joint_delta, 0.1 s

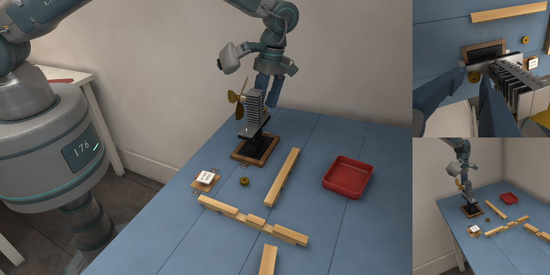R joints -20 64 60 -3 70 -114, 658 209 932, -20 -13 -97, -68 -69 24, 34. Torso joints 278. Base. Camera 733 -509 1340, -28 77 -58, 96 25 -12

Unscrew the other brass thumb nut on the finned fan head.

R516498505559498738500 B500500500
